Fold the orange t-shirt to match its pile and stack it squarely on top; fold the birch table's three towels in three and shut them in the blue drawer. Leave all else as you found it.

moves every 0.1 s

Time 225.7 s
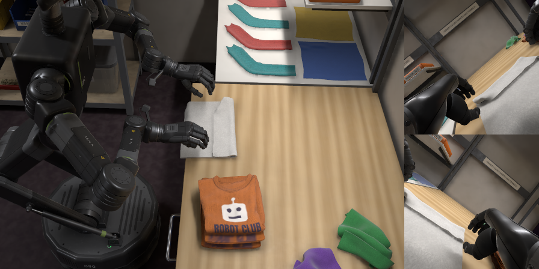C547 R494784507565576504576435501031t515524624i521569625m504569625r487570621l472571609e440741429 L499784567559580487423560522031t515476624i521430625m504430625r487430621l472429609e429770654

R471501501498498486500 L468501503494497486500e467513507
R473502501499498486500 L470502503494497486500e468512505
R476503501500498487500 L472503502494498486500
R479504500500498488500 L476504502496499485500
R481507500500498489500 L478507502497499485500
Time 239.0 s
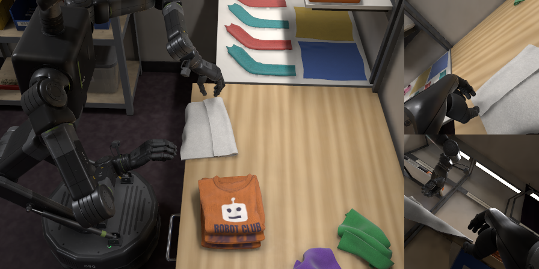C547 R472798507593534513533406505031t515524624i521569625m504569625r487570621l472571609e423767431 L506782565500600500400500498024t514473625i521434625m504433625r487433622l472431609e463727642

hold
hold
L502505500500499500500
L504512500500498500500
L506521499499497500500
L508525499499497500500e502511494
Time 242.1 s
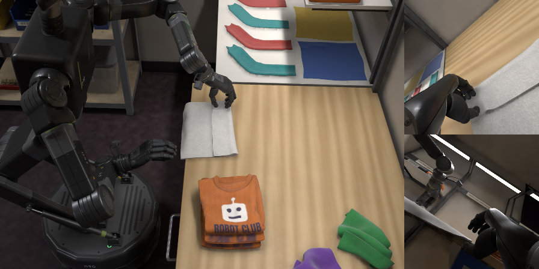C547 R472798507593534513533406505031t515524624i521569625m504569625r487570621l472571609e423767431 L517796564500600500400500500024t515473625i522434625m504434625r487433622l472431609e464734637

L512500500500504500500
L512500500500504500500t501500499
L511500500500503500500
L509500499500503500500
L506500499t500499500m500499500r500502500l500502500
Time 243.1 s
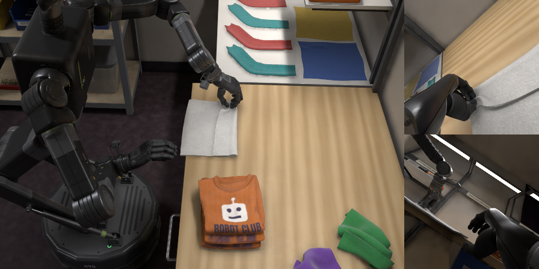C547 R472798507593534513533406505031t515524624i521569625m504569625r487570621l472571609e423767431 L523796563500600500400500506002t517457619i520440623m504440623r487438622l472436609e465734636

Lt499503502i500500501m500500501r500503500
Lt499505503i501499501l500503500
Lt499506503m500500501r500503500l500503500
Lt499505502
Lt500504501i500499501l501502500
Lt500504501r500501500
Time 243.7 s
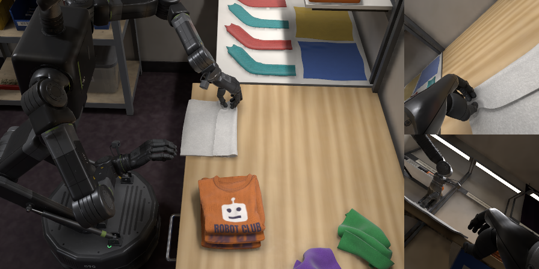C547 R472798507593534513533406505031t515524624i521569625m504569625r487570621l472571609e423767431 L523796563500600500400500506009t516464623i521439625m504440624r487442622l473441609e465734636

Lt500504501i500499501
L497500500r500501500
L494500500499499500500
L492500501499498500500i500499500m500500501
L492500501500498500500
L493500501500498500500l500501500
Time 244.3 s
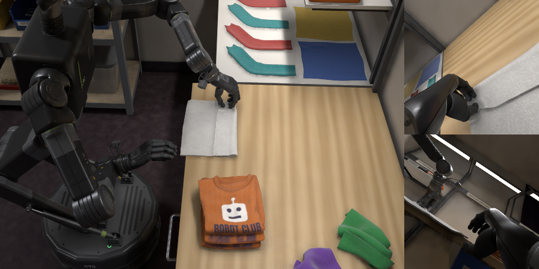C547 R472798507593534513533406505031t515524624i521569625m504569625r487570621l472571609e423767431 L521796563500600499400500504011t516466623i521439625m504440625r487443622l473441609e465734637

L494500500
Lt500502501
hold
hold
L499492500t500502500i500499500m500499500l500499500
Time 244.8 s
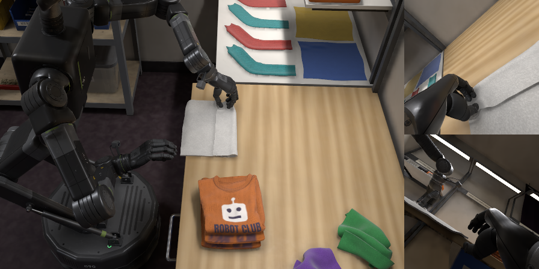C547 R472798507593534513533406505031t515524624i521569625m504569625r487570621l472571609e423767431 L519796563500600500400500503012t515466624i521439625m504440625r487443622l473442609e465734637

L498483501t500505500i500496500m500496500r500495500l499494500
L497477501500500498500t500508500i500493500m500492500r500490500l499489500
L495476502500500495500t500508500i500493500m500492500r501490500l499489500
L490481502500501491500m500494500r500491500l501491500
L485486503500502487500
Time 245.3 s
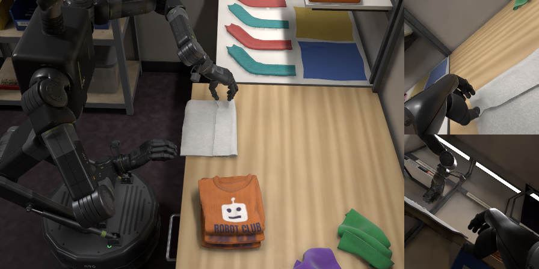C547 R472798507593534513533406505031t515524624i521569625m504569625r487570621l472571609e423767431 L517786564508600499400508504030t515475624i521431625m504431625r488431622l472429609e464731640

L479490504499503485500e491500514
L474491505499503484500r500499500
L471493505499503484500
L469495505499502485500
L470496505499502485500
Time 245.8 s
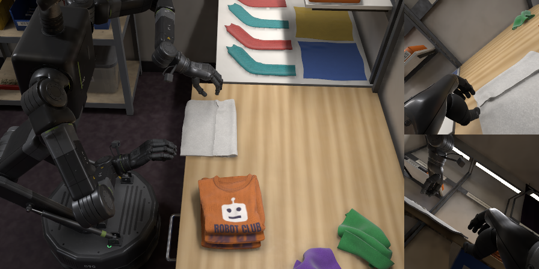C547 R472798507593534513533406505031t515524624i521569625m504569625r487570621l472571609e423767431 L505783566535594497407535508031t515476624i521430625m504430625r487430622l473428609e458734647

L470498505499503485500
L472500504499503485500e490514507
L474501504498502485500e491515505
L476502503498502484500e491517503
L476504504498502484500e490520503
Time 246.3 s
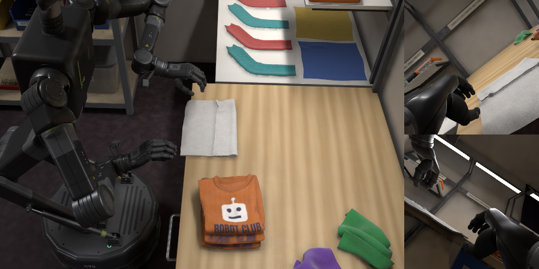C547 R472798507593534513533406505031t515524624i521569625m504569625r487570621l472571609e423767431 L492782568559581493420559510031t515476624i521430625m504430625r487430622l473428609e453741651

L477506504498502484500e490521502
L477507503498502485500e490522501
L478508503498502485500e489522499
L479509502497502485500e486524500
L481511502497502484500e481527502
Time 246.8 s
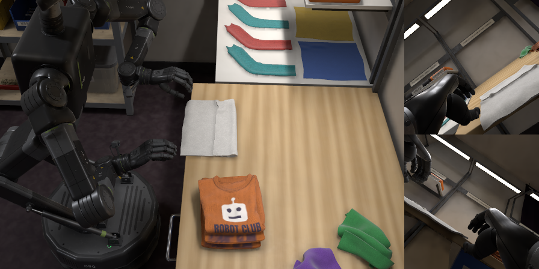C547 R472798507593534513533406505031t515524624i521569625m504569625r487570621l472571609e423767431 L483785569576564488436577510031t515476624i521430625m504430625r487430622l473428609e447752652

L482512502498502484500e478528502
L484514503498502484500e477526502
L487516502497502485500e478524501
L489520502497503486500e480523499
L491522501498503487500e486520495
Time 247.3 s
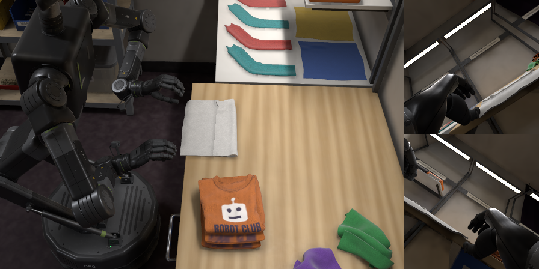C547 R471798507593534513533406505031t515524624i521569625m504569625r487570621l472571609e423767431 L475793570590539482462592508031t515476624i521430625m504430625r487430622l473428609e436765652

L494519501498502490500e490515494
L497514500498501493500e492511495
L498508500
L499503500500500499500
hold
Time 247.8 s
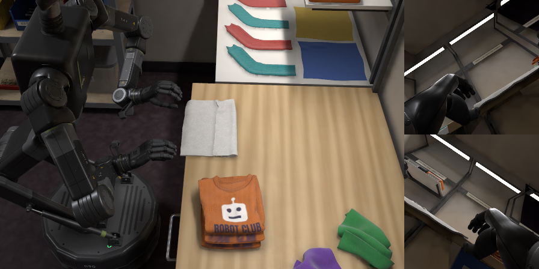C547 R471798507593534513533406505031t515524624i521569625m504569625r487570621l472571609e423767431 L474798570593531480470595507031t515476624i521430625m504430625r487430622l473428609e433771650

hold
hold
hold
L501499501
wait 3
R503501501 L503501499
R505502502 L506502499
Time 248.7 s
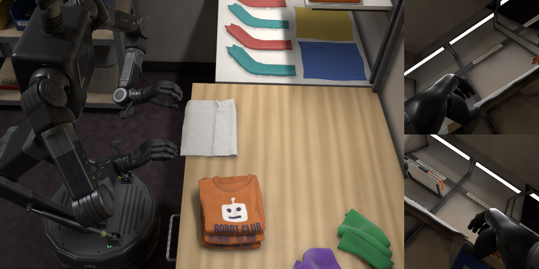C547 R472798508593534513533406505031t515524624i521569625m504569625r487570621l472571609e423767431 L474798570593531480470595507031t515476624i521430625m504430625r487430622l473428609e433770650

R508502502 L509503499
R511502503 L511504499
R514503503 L514504498500501500500
R515503503500500501500 L515503497
R514502502 L515502497
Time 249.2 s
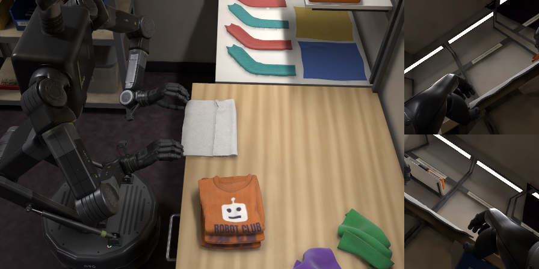C547 R478800509593534513534406505031t515524624i521569625m504569625r487570621l472571609e425768433 L481800569593531479470595507031t515476624i521430625m504430625r487430622l473428609e435770649

R513501502 L513502498
R510500502 L511501499
R507499501 L508500499
R504500500
hold
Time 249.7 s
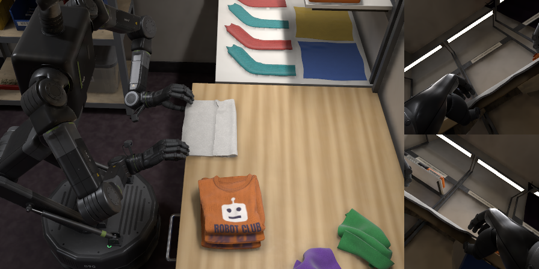C547 R482800509593534513534406505031t515524624i521569625m504569625r487570621l472571609e427767434 L485801568593531479470595507031t515476624i521430625m504430625r487430622l473428609e436770648

hold
hold
L500500501
hold
R500499501
hold
hold
R500500500
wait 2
Rt500505500i500495500m500495500r500496500l501495500 Lt500496500i500503500m500505500r500505500l500504500
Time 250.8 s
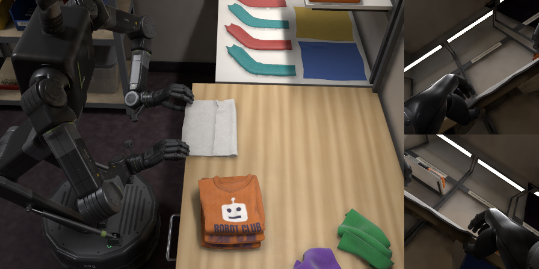C547 R482800510593534513534406505031t515524624i521569625m504569625r487570621l472571609e427767434 L485801568593531479470595507031t515476624i521430625m504430625r487430622l473428609e436770648

hold
Ri500495500m500495500r500496500l500495500 Li500503501m500505500r500505500l500505500
Rt500504500i500495500m500495500r500496500l500495500 Lt500497501i500503501m500505500r500505500l500505500
Rt500504500i500495500m500495500r500496500l500495500 Li500504500m500505500r500505500l500505500
Ri500495500m500495500r500496500l500494500 Lt500497500i500506500m500505500r500505500l500505500
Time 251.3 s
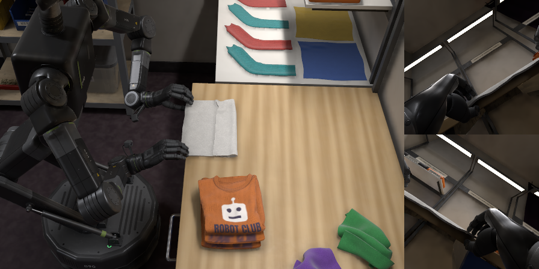C547 R482800510593534513534406505016t515531624i521561625m504561626r487563621l472563609e427767434 L485801568593531479470595507019t515471625i521435626m504438625r487438622l473435609e436770648

Rt500504500i500495500m500494500r500495500l500494500 Lt500495500i500506500m500505500r500505500l500505500
Rt500504500i500494500m500494500r500495500l500494500 Lt500494500i500505500m500505500r500505500l500505500
Rt500504500i500493499m500493499r500495500l500494500 Li500506500m500506500r500506500l500505500
Rt500504500i500492499m500492499r500495500l500494500 Lt500493499i500507499m500507499r500506500l500505500
Rt500504500i500492499m500492498r500495500l500494500 Lt499492499i500507499m500508498r500506500l500505500
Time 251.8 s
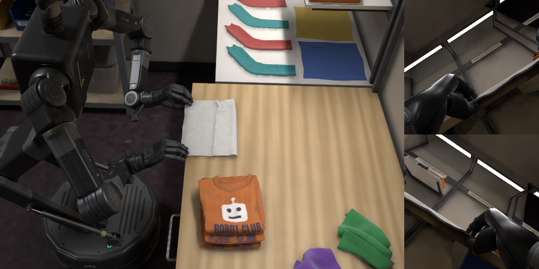C547 R482800510593534513534406504006t515536624i521557626m504557627r487556621l472554610e427767434 L485801568593531479470595507009t516467625i521442626m504442627r487446622l472443609e436770648

Rt500505500i500497499m500497498r500495500l501495500 Li500508499m500503498r500506500l500505500
Rt500505500r500495500 Lt499493499r500506499l500505500
Rt500506500r500495500 Lt500492499i500503499r501502499l500505500
Rt500507500i499497499r500498500 Lt500492499
Rt500508499r501500499 Lt500492499
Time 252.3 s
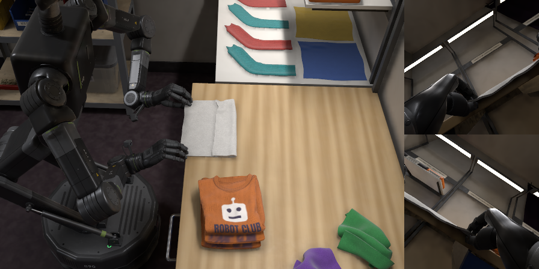C547 R482800510593534513534406505003t515539626i522557626m504557627r487551622l473549610e427767434 L484801568593531479470595507003t515462625i522443627m504443626r487449622l472450609e436770648

Rt501512497i499493498m500495498r501497499l500501500 Lt500492499r500501499
Rt501511496i499492498m500494498r501498499 Lt500488496i499508497m501504498r500502499l500499500
Rr500499499 Li499509497
Ri500492497r500498499
Rr500499500
hold
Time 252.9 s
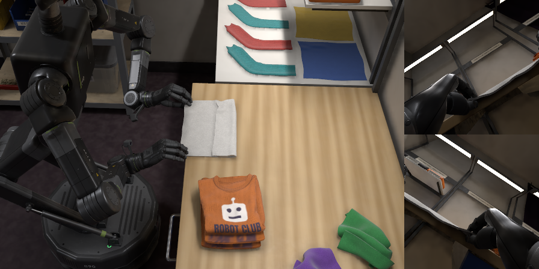C547 R482800510593534513534406505001t515541625i522556626m503557627r488550622l473550610e427767434 L484801568593531479470595507002t515460625i522444627m504442626r487449622l472450609e436770648

hold
hold
R502500500500500503500 L503498500500500503500
R502497500500500505500e503494496 L503495499500500506500
R502493499500501509500e503490493 L504490500500499509500e504490507
R503490499501501511500 L504487500501499511500i499509497e505487509
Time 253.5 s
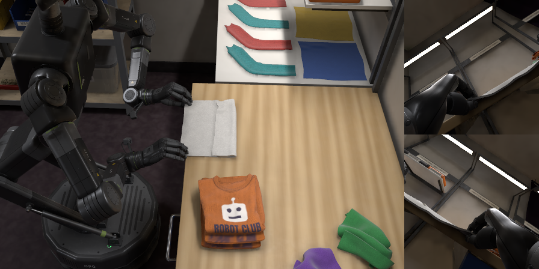C547 R482799510591540512540408505001t515541625i522556626m503557627r488549622l473550610e428765433 L484799568590537479463593507001t515460625i521444626m504443625r488450622l472450609e437768650

R504487499501500513500t501512496i499492498m501494498r500499500 L505483500501500513500t501487496m500504499r500501500e504484511
R505485500501500514500t501513495i499491497 L506482499501500514500t501486495i499509497e503482512
R507483499501500515500t501515495m501495498 L508482499500500515500t501485495i499510497m500504499e504481511
R508484500501500515500t501516494i499491496r500499499 L508484500500500516500t501484494m500504498r500501499e505482509
R509484499501500515500t501517494i499490496m500495497 L509485500501500516500t501483494i499511496m500504498r500502499e506482509
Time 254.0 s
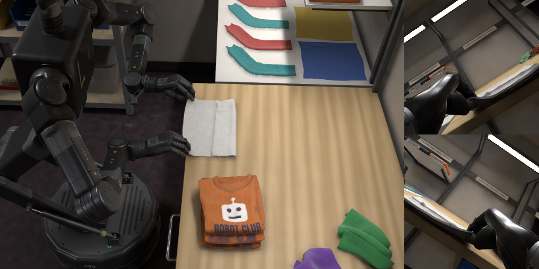C547 R484793509578561513561421503000t515541625i522555626m504554626r488548621l473550610e429757427 L487792568578559480441581507000t515460625i521445626m504445626r488451621l472450609e439760655

R509485500501500515500t501518493 L509485499501500516500t502482493m500504498e508481507
R509485500501500515500t501519493i499489496 L510485500501500516500t502481492i499512495m500504498
R509487500500500515500t501520493i498488496 L510487500501500516500t502479492m500505498
R510488499500500515500t501521492m501494498 L510488500501500515500i499513495
R511488499501500515500t502522491i498487495m501494497 L511488500500500515500t502477491
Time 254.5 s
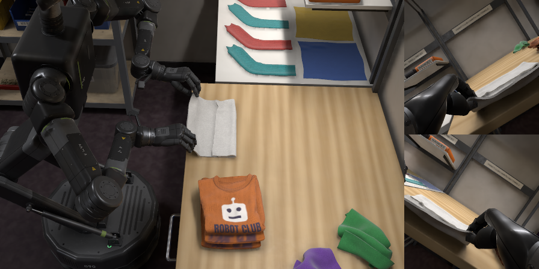C547 R489787509560579513579439503000t515542625i521555626m504554626r488548621l473550610e432748425 L492787568560578482422562508000t515459625i521445626m503445625r488453621l472450609e443750657

R512488500501500515500t502523490i499486494 L511488499500500516500t503476490i499514494r500501500
R512489499501500515500t502524490m501493497r500499500l500499500 L512489499501500516500i499515494m501506497e512477500
R513489499501500515500 L512489499501500516500t503475489e512476500
R514489499501501515500t502526489i499484494 L513489500501500516500t503474488i498516493r501501500e511476499
R515489499500501516500t502527488r500499500 L514490500501500516500t503473487e510478498
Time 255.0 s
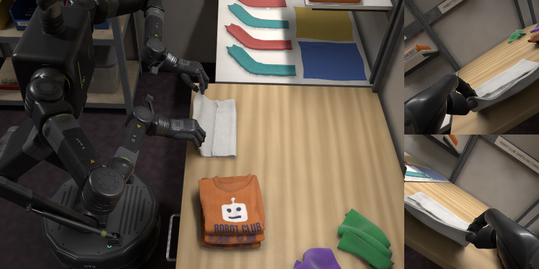C547 R494782509538591515592462502000t516542625i522555626m504554626r488547621l473549610e436738424 L497782568536592482408538509000t515458625i524446626m504445625r488454621l472450609e448739657

R515491499500500516500t502528487i498483493m500492496 L515491500501500516500t503472487i496516493m500507497e510480496
R516493500501500516500m500491496r500499499 L515494499500500516500t503472487i496517493r500501499e510482495
R516496499501500516500m500492496r500499499 L516496499500500516500t504471486
R517497499501500515500t502526487i498484493 L517497500501500515500t504470485i497518492
R518498499501500515500t502523490i499486494m501493497r500500501e513486510 L518497500501500515500t503470484m501507496
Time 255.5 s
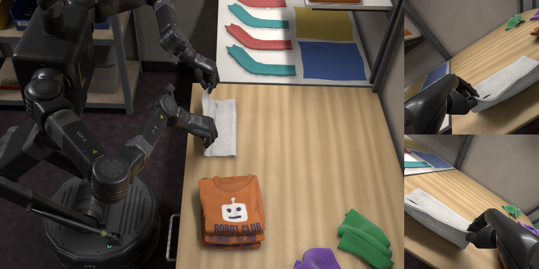C547 R502780509511598515599489502000t515543625i521555626m504554625r488545620l473549610e442729427 L505780568510598483401511509000t516456624i527447626m503447625r488455620l472450609e453731654

R519498499501500516500e514486511 L518499499501500516500t503469484
R519498499501500516500t502525489i499485494m501493497e515488513 L519499499500500516500t502473486i492515493m501506497
R520499499501500515500t502524489 L520500499500500515500t501479491i492512495m501504498r500499501
R520501499501500515500t501523490i497486494 L520501500501500515500
R521506499501501515500 L521505499501500515500
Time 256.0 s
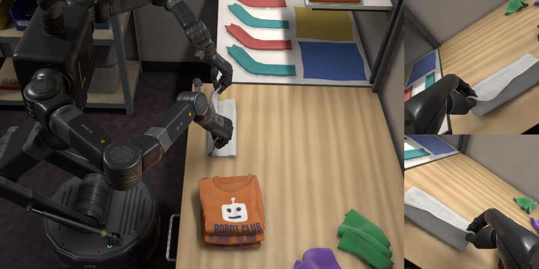C547 R511780508484597517599516502000t516543625i522556626m504554625r488545621l473549610e449724434 L514780567482597484402484510000t514455624i522445626m504447624r488454620l472450609e459727647

R522510499501501515500 L522510499501500515500
R521514499500500514500 L521514499501500515500
R520515499500500513500 L520515500500500514500
R517516499501500511500t503527487i499483493r500499500 L517516500500500511500
R514516499501500509500t502522490i500485494 L514516500500500509500
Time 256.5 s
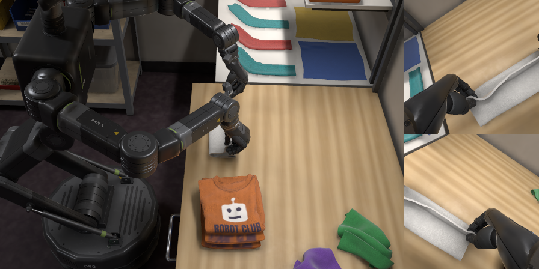C547 R521787508460590518592540502000t515543625i520556626m504554625r488545621l473549610e458727446 L524787567458590485409460510000t514455624i521445626m504446624r488454621l472450609e467729635

R510514499500500507500t502524489i500484494 L510514499501500506500t504476489i498517493m501506498
R507510499500500505500t502522490i500485494 L507511499501499504500t504478490i498516494m501505498
R504505500r500501500
L500501501500500501500t504481491i500515494
Rm500494497 L499499501
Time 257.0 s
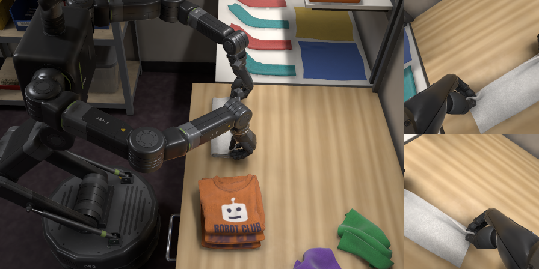C547 R524792508453586519588547502000t517543625i523556626m504553625r488545621l473549610e461730451 L527792566452587485412453509000t514455624i520445627m504446625r488454621l472450609e469732629

Ll500501500
R499499499
hold
hold
hold
R498498499
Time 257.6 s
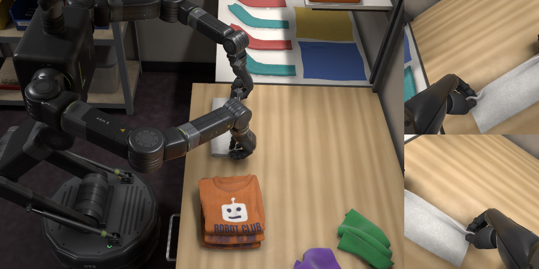C547 R524792508454587519588547502000t517543625i523556626m503553625r488546621l473549610e461730451 L527792567452586485412453509000t514455624i522445626m504446625r488454621l472451609e469732628

hold
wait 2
Rl500501500 Ll500499500
R498499501t500513494i498491496m501499498r500505501l499505500 L498498500t502489495i498509496m500501499r499495501l499495500
R497498501t499497499i498502499m501507500r499515502l499511501 L497498500t501505499i499497498m500493500r499485502l499487501
R497498500t498486500i498510499m500512500r500517501l499517500 L497498500t501516501i499490499m500488501r499482501l500484501
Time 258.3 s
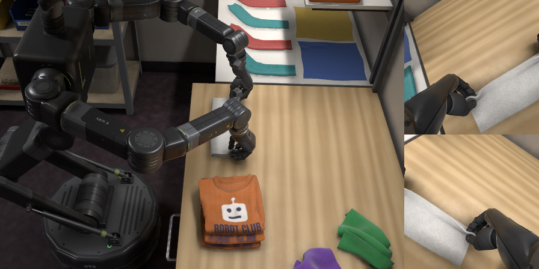C547 R524792507454587519588547502001t515541624i522558626m504557625r487555622l472557610e460730451 L526792567452586485412453509000t514458623i521443626m504442625r487445622l471442610e469732629

Rt499484500i499510499m500512501l500512500 Lt501518501i500489499m500489501r500488500l501487500
Rt500486500i500509499r500509499l501506499 Lt501515501i500491500r500492499l501493499
Rt500494500i500503500l501504499 Lt500506500i500497500m500498500l501496499
Rt500499500r500503500 Lt500501500r500497500
Rl500503500
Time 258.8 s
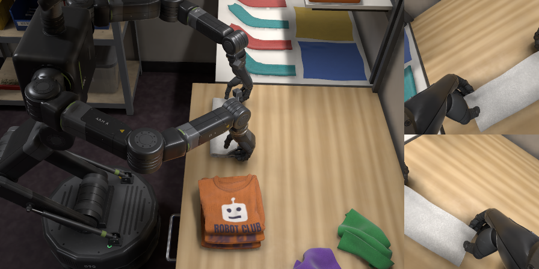C547 R524792507454587519588547502025t515527624i521567625m504567625r487567622l472569609e460730450 L526792567452586485412453509025t515474624i521433625m504433625r487433621l473431609e469732629

Lt500499500
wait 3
R498499501 L498498500
hold
R499499501 L498499501
hold
hold
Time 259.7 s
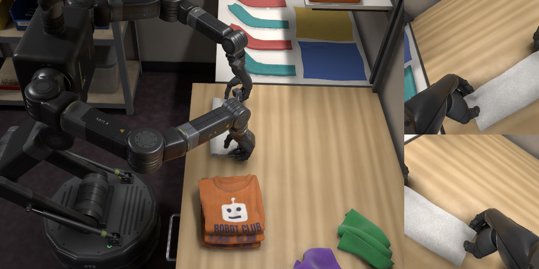C547 R524792508454587519588547502025t515527624i521567625m504567625r487567622l472569609e460730451 L526791567452587485412453509024t515473624i521434625m504433625r487433621l473431609e468732629

hold
R498494500499500498500 L499494500500500497500e500494502
R498489500499500495500 L499489500500500495500
R498484500499500492500 L498485500500500492500
R497484501499500490500e495490488 L497485500500499490500
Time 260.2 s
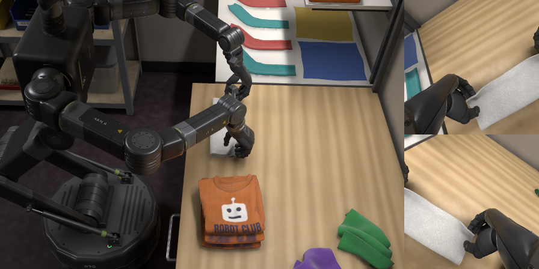C547 R523788508460590518592540502025t515527624i521567625m504567625r487567622l472569609e459728448 L526788567459590486409460509024t515473624i521434625m504433625r487433621l473431609e468729632

R496486502497501488500e494489488 L496487499502499488500
R494490503496501488500e494491489 L495489499503499487500
R492492505495501487500 L492491497504499486500
R489494505495501487500 L489494496504499486500
R488494507496501488500 L487495494503499487500
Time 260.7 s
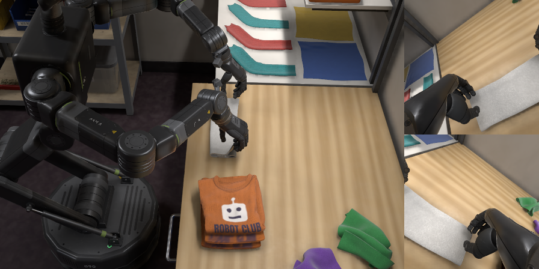C547 R521784509482598511598519498025t515527624i521567625m504567625r487567622l472569609e456724442 L523784565481598490402482506024t515473624i521434625m504433625r487433621l473431609e465726638

R487496507496501489500 L486496494503499489500
R489498507496501491500 L488497495502500491500
R491499505497501494500 L491498496502500494500
R495499503499500497500 L495499498501500497500
hold
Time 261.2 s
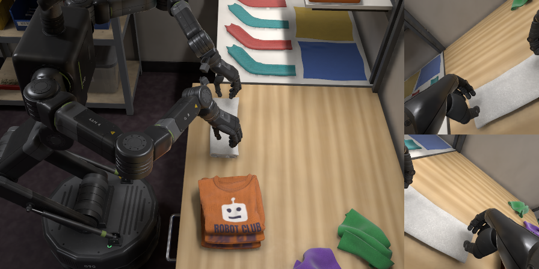C547 R518783512494600507600507496025t515527624i521567625m504567625r487567622l472569609e455724441 L520783563493600493400493505024t515473624i521434625m504433625r487433621l473431609e464726640

R499499500500500500500
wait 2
R499502501499500499500 L499502500501499499500
R499506502 L498506500502499498500
R498511504498500498500 L498511498502500498500
R498513505497500497500 L498514498503500497500e502505495
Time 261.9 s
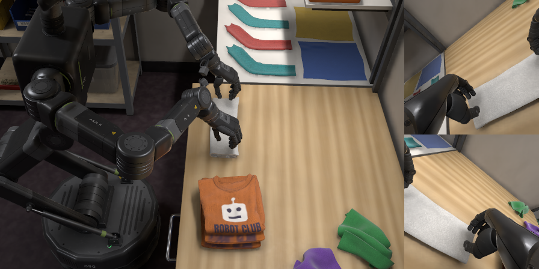C547 R517786512495600505600505496025t515527624i521567625m504567625r487567622l472569609e456725442 L520786563495600495400495504024t515473624i521434625m504433625r487433621l473431609e464728639

R498515506496500497500 L498516497503500497500e503505493
R499515505497500497500 L498515497503500497500
R499513505498500497500 L498512498503500497500
R499509503498500498500 L498509499
R498504502
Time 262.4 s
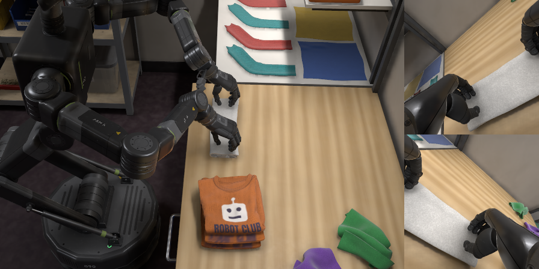C547 R517793515499600500600501496025t515527624i521567625m504567625r487567622l472569609e457729445 L519793562499600500400499504024t515473624i521434625m504433625r487433621l473431609e465730636

R499501501 L499501500
hold
R499499500
hold
R499499500
R499500500 L499501500
R499502500 L499502500
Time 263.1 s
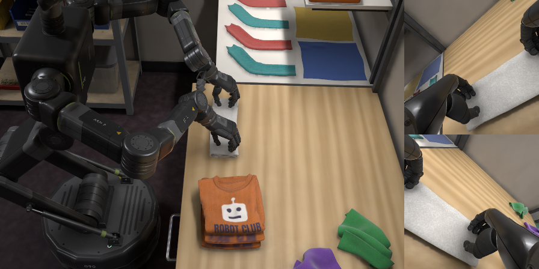C547 R517794515500600500600500496025t515527624i521567625m504567625r487567622l472569609e458729445 L519794562499600500400499504024t515473624i521434625m504433625r487433621l473431609e465731636

R499503500 L499503500
R499502500 L499502500
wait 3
Rm500499500 L499500500
hold
hold
B502499500
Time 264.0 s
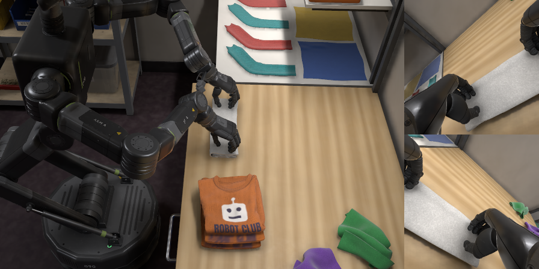C547 R517795515500600500600500496024t515527624i521567625m504566625r487567622l472569609e457730445 L519795562500600500400500504024t515473624i521434625m504433625r487433621l473431609e465732636

Ri500499501 Li500500501m500501500 B510497500
Rt500500501 B521494501
B533492501
B542489501
Rt500501500 L504502499m500499500 B548487501
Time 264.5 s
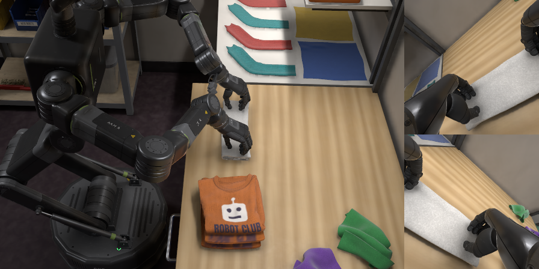C547 R530794511500600500600500496024t515527625i521565626m504566625r487567622l472569609e471730442 L532795559500600500400500504024t515473624i521434626m504435625r487433621l473431609e478732632

Ri501501500m500501500 B553485501
Ri501502499 Li500499499 B556485501
Rt500501499 B555485502
Ri500502500 B554485502
Rt500501499 B549487501
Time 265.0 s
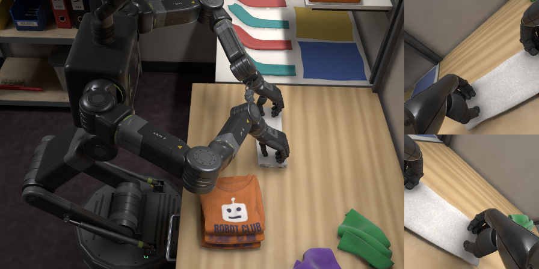C547 R560795503499600500600501496024t515527624i522566625m504566625r487567622l472569609e501730433 L561795550499600500400499503024t515473624i521434625m504434625r487433621l473431609e507732623

Lm500498501 B541489501
Ri500502500 L497498501500500499500t500499500i500498501 B533491501
B523494501
B512497500
Rm500501500
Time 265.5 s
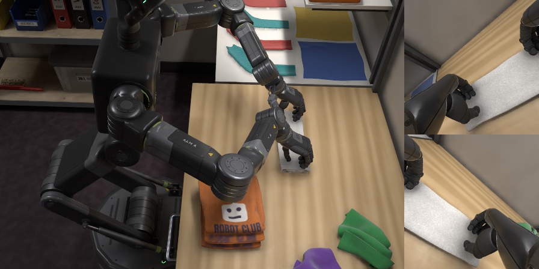C547 R576795498499600500600501497024t515527624i521567625m504566625r487567622l472569609e516729428 L577795545500600500400500503024t515473624i521434625m504434625r487433621l473431609e522732619

Ri499501501
Rt500504499i499499500m500499500r500495500l500495500 Lt499499500i501499500
Rt501509498i500495499m500497499
Rt501515496i500492498m500495499 L501501500
Rt501511497l500498500 Li500501500
